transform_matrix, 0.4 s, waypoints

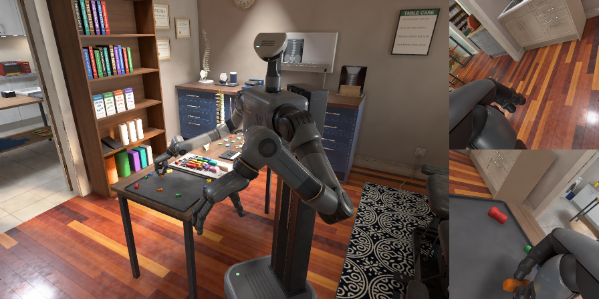R 495 -529 43, 6 0 -100, 96 -26 6, 0, tips 16 36 123, 24 57 124, 6 44 71, -13 40 63. L 422 454 399, 0 0 -100, -100 0 0, 96, tips 17 13 122, 29 -106 123, 6 -107 125, -18 -107 121. Base. Camera 586 1006 833, -28 -87 -39, -95 31 -1
right matrix: 0.259 0.964 0.060 0.495 0.966 -0.260 0.002 -0.529 0.017 0.057 -0.998 0.043; gripper: 0.000; thumb: 0.016 0.036 0.123; index: 0.024 0.057 0.124; middle: 0.006 0.044 0.071; ring: -0.013 0.040 0.063
left matrix: 0.003 -1.000 0.000 0.422 -1.000 -0.003 0.000 0.454 0.000 0.000 -1.000 0.399; gripper: 0.096; thumb: 0.017 0.013 0.122; index: 0.029 -0.106 0.123; middle: 0.006 -0.107 0.125; ring: -0.018 -0.107 0.121
base: 0.000 0.000 0.000

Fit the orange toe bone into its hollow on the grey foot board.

right matrix: 0.642 0.765 0.043 0.465 0.766 -0.643 -0.003 -0.555 0.026 0.035 -0.999 0.064; gripper: 0.001; thumb: 0.018 0.046 0.120; index: 0.023 0.048 0.121; middle: 0.006 0.044 0.067; ring: -0.013 0.041 0.058
left matrix: 0.000 -1.000 0.000 0.422 -1.000 0.000 0.000 0.455 0.000 0.000 -1.000 0.399
